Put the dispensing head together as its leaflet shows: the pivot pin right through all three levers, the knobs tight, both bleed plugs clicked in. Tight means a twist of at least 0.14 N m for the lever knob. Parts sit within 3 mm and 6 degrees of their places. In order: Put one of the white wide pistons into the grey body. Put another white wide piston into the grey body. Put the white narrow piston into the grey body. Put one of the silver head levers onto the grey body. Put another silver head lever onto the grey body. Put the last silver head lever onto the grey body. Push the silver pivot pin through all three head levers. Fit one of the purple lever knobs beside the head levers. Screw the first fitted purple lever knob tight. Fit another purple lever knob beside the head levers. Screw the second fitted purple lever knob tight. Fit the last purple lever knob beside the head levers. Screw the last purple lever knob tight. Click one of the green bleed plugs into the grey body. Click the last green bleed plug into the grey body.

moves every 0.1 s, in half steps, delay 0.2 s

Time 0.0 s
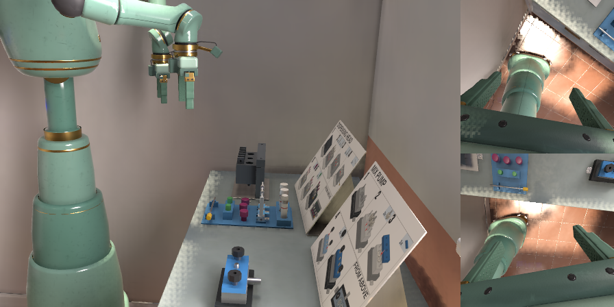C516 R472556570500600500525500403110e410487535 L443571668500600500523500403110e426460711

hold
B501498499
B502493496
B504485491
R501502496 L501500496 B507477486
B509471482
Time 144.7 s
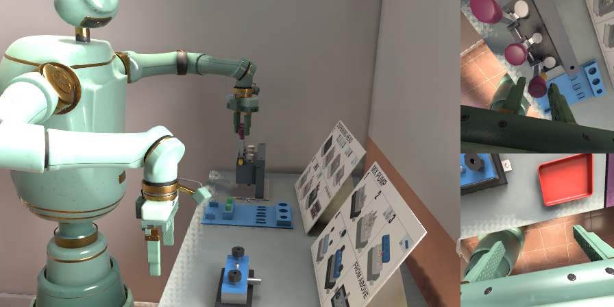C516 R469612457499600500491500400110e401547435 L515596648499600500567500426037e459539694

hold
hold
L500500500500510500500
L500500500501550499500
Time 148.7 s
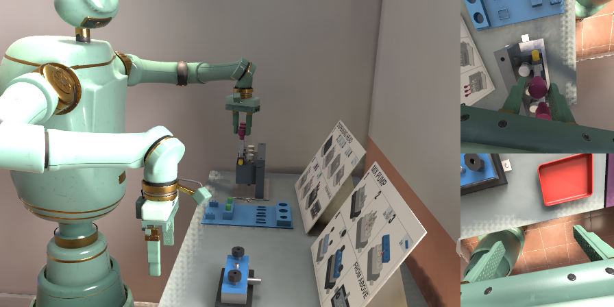C516 R469612457499600500491500400110e401547435 L515596648500600501404500528036e459549693

L500500500499384501500
L500500500500382500500
L500498500500382500500
L499498499500382500500
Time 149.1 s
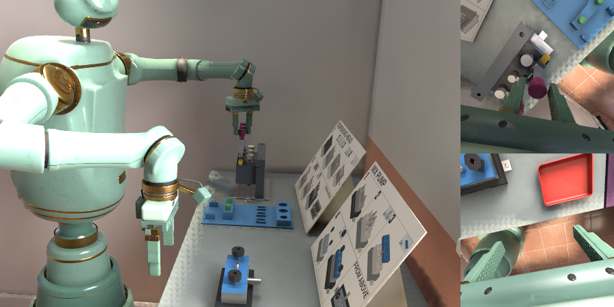C516 R469612457499600500491500400110e401547435 L515597649500600501417500444036e459545694

L497498500499384501500
L500500500497382500500
L500500500500384500500
L499498501500384500500
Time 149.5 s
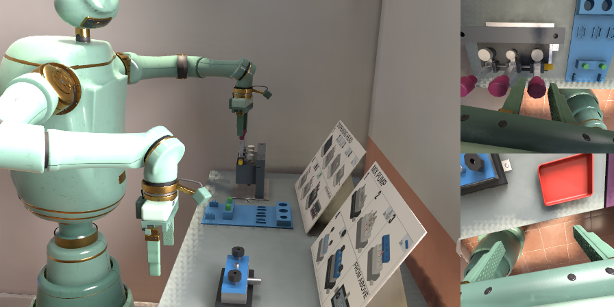C516 R469612457499600500491500400110e401547435 L515596648500600500491500400036e459542694

L499498499500390500500
L499500499500432500500
L499500501500476500500
hold
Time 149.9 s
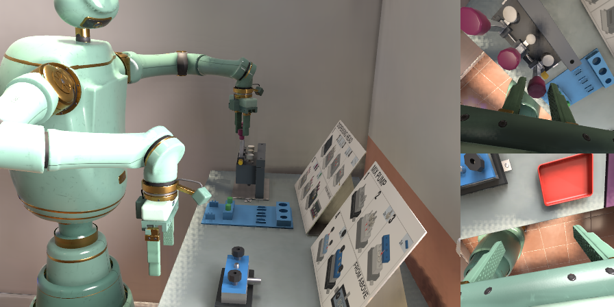C516 R469612457499600500491500400110e401547435 L515596648500600501559501420036e459540694

L500498500
L500498500500500500464
hold
hold
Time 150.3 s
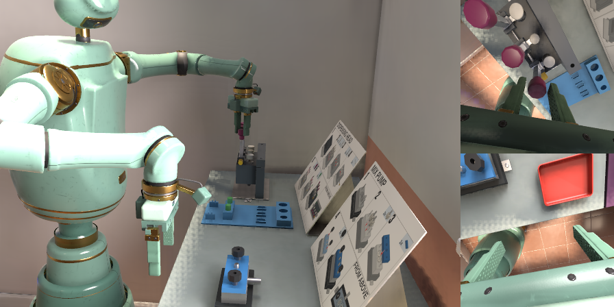C516 R469612457499600500491500400110e401547435 L515596649500600500561501421028e459540694

hold
L499500499500508500500
L499500499500550500500
L500500500500594500500
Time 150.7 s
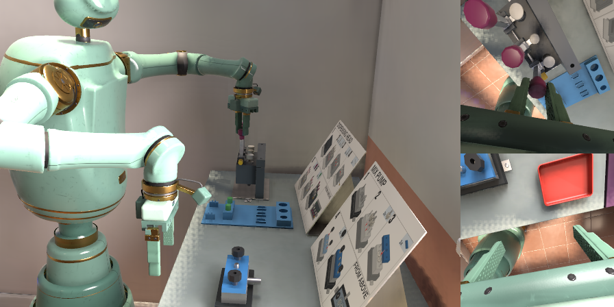C516 R469612457499600500491500400110e401547435 L515596649500600500559501419026e459540694

L499500501500614500500
L499500501500618500500
L500500500500620500500
L500500500500620500500
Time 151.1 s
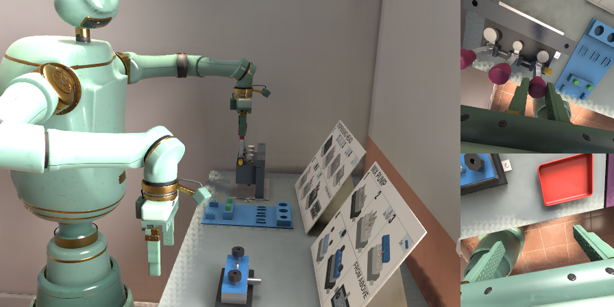C516 R469612457499600500491500400110e401547435 L515596649500600500485500401026e459543694

L500500500501618499500
L500500500501618499500
L500500500501618499500
L500500500500620500500
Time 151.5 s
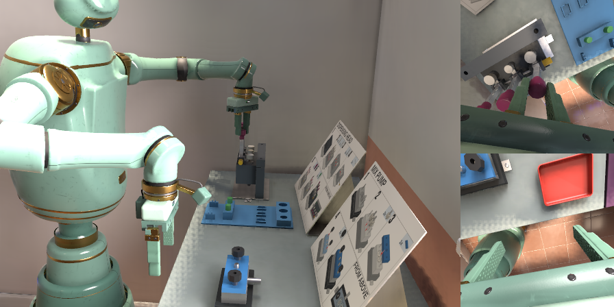C516 R469612457499600500491500400110e401547435 L515596648500600500414500449026e459546694

L500500500500620500500
L500500500500620497500
L500500500500618497500
L500500500499620499500
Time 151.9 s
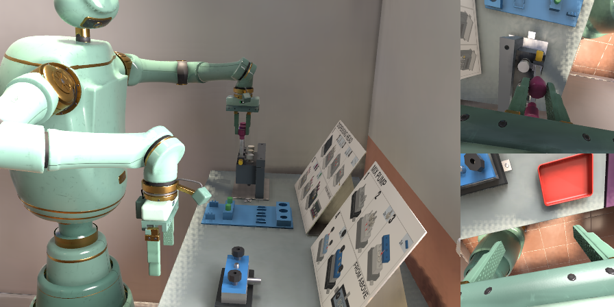C516 R469612457499600500491500400110e401547435 L515596649500600500407500536026e459550693

L500500500500618500500
L499500499500618500500
L499500499499618499500
L499500499499618499500
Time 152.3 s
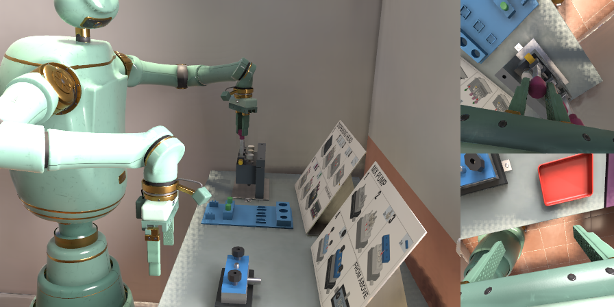C516 R469612457499600500491500400110e401547435 L515596649500600501469499595026e459553692

L499500499499618499500
L500500500500620500500
L500500500499620501500
L499500499499610501500
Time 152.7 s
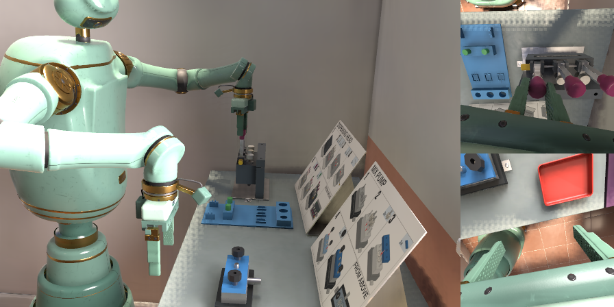C516 R469612457499600500491500400110e401547435 L515596649500600501555499584026e459558691

L499500499500568500500
L499500499500516500510
L499500499497456500500
L499500501497408500500
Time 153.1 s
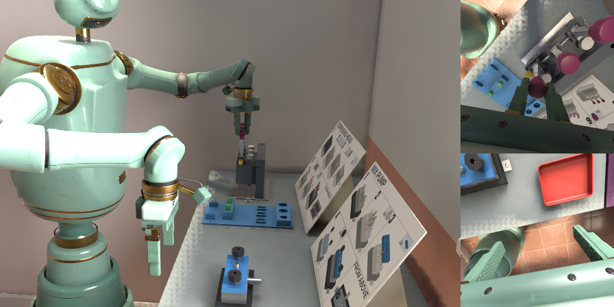C516 R469612457499600500491500400110e401547435 L515597648500600501589500546036e459560690

L499498501500386500500
L500498500500382500500
L500498500500382500500
L499498501500382500500
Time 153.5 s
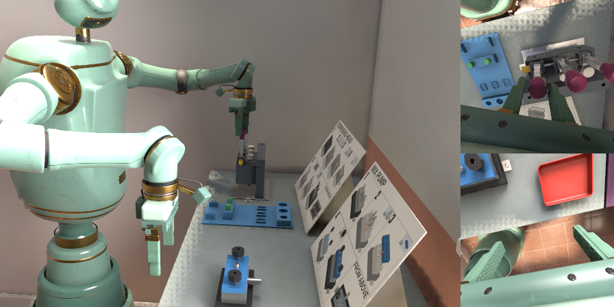C516 R469612457499600500491500400110e401547435 L515597648500600500531500595036e459556692

L499498501500382500500
L500500500500382500500
L500500500500382500500
L500498500500384500500
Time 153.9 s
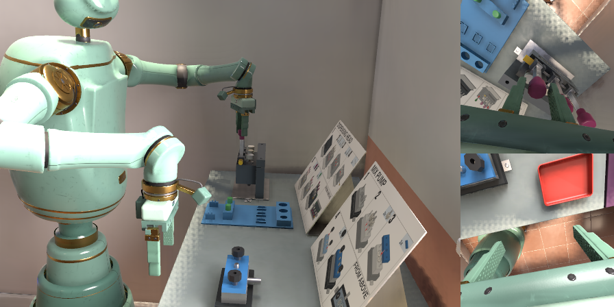C516 R469612457499600500491500400110e401547435 L515597648500600500446500584036e459551693

L500498500500384500500
L499498499499382499500
L497498500499384499500
L499498501499384501500
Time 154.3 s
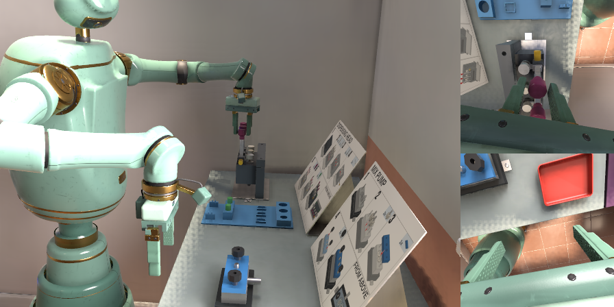C516 R469612457499600500491500400110e401547435 L515597648500600500401500512036e459548694

L500500500499384501500
L500500500500382500500
L499498501500382500500
L500498500500382500500
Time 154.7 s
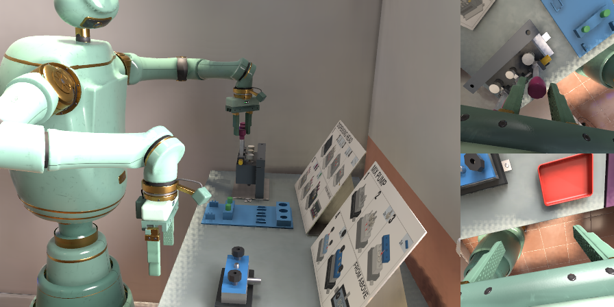C516 R469612457499600500491500400110e401547435 L515597648500600501427500431036e459544694

L500498500499384501500
L499500499499384501500
L497500500500384500500
L500498500500390500500
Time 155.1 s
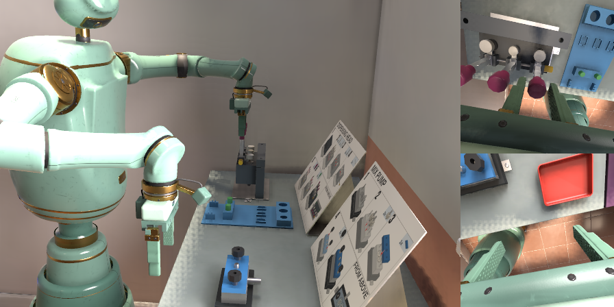C516 R469612457499600500491500400110e401547435 L515597649499600500507500400036e459541694

L500498500500432500500
L499500499500476500500
hold
L499498501
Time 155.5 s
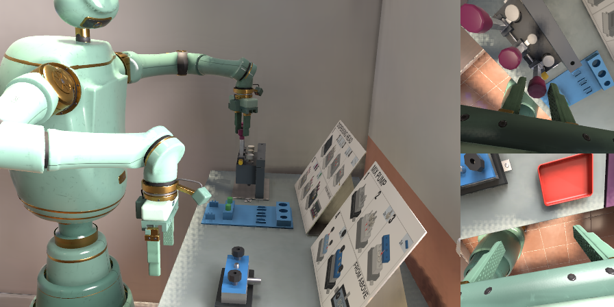C516 R469612457499600500491500400110e401547435 L515597648499600500557501418036e459540694

hold
hold
L500500500500500500464
hold
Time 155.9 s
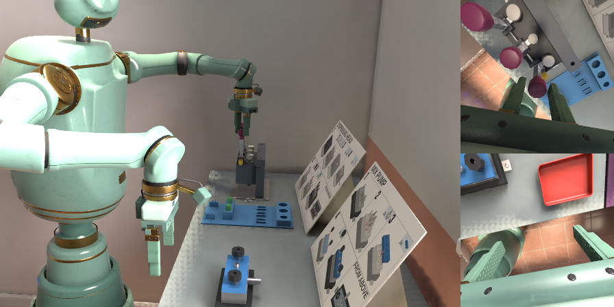C516 R469612457499600500491500400110e401547435 L515597649499600500556501417036e459540694

hold
hold
L500500500500526500500
L500500500500568500500
L500500500499598499500
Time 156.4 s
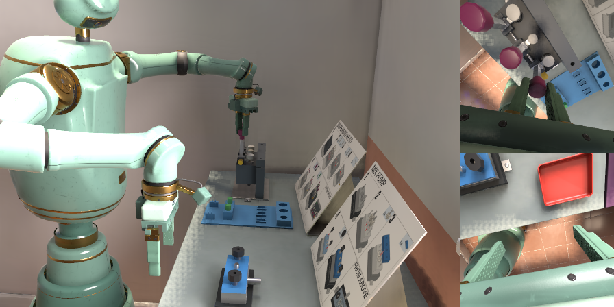C516 R469612457499600500491500400110e401547435 L515597649499600500554501416026e459540694

L500500500499608499500
L499500499500608500500
L499500499501608499500
L500500500500610500500
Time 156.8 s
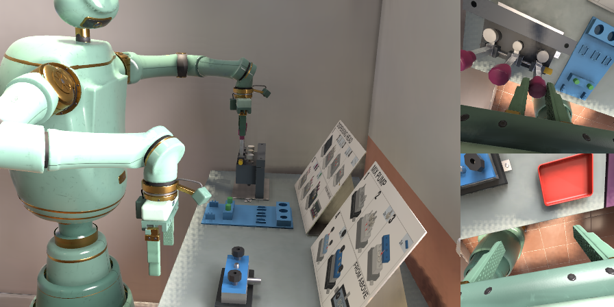C516 R469612457499600500491500400110e401547435 L515597649499600500486500401026e459543694

L500500500500610500500
L500500500500610500500
L499500499499608499500
L499500499499608499500
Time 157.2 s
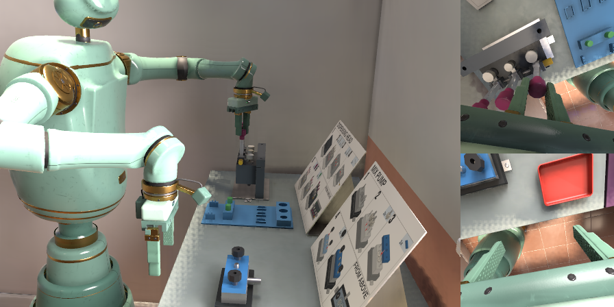C516 R469612457499600500491500400110e401547435 L515597649500600501418500443026e459546694

L499500499500610500500
L500500500500610500500
L500500500500608500500
L499500499500610500500
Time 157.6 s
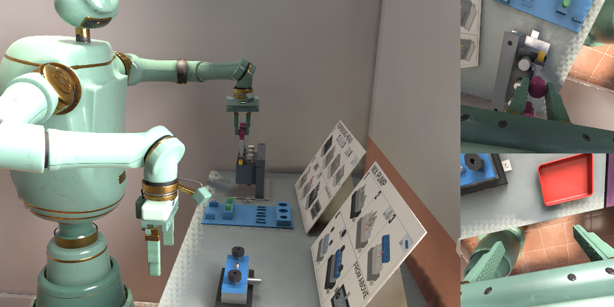C516 R469612457499600500491500400110e401547435 L515597649500600501402500521026e459549693

L499500499499610499500
L499500499499596499500
L499500499500570500500
L500500500500552500500
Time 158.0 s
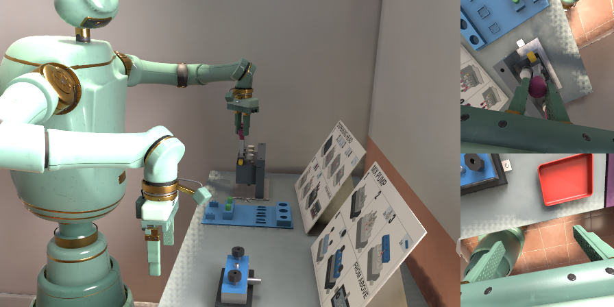C516 R469612457499600500491500400110e401547435 L515597649500600500448500585026e459552693

L500500500499546501500
L500500500500540500500
L499500499500528500500
L499500499499518499500
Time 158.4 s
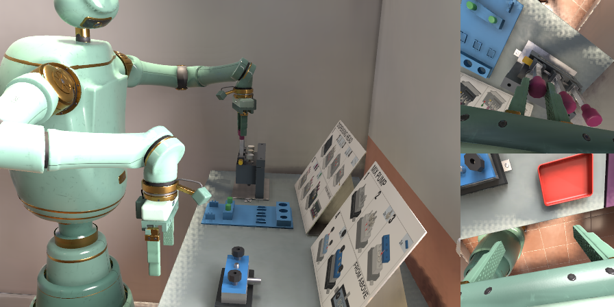C516 R469612457499600500491500400110e401547435 L515597649500600500485500599026e459554692

L500500500500498500500
hold
hold
hold
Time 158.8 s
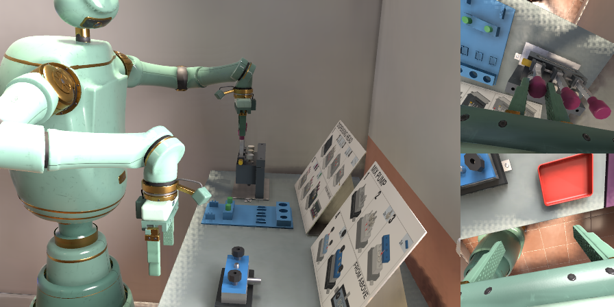C516 R469612457499600500491500400110e401547435 L515597648500600500491499600026e459554692

hold
L499498501500500500512
hold
L500500500
hold
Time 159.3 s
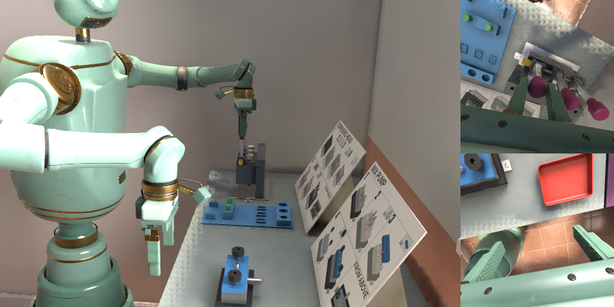C516 R469612457499600500491500400110e401547435 L515597649500600501491499600038e459554692

hold
hold
L499474499500470500500
L496452493500438500494
L490464467500414500500
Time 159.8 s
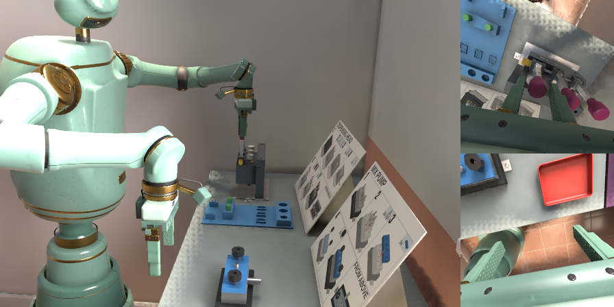C516 R469612457499600500491500400110e401547435 L515595648500600500482499598038e459553692

L485494439500402500500
L482520425500396500500
L481534423500392500500
L481546429500392500500
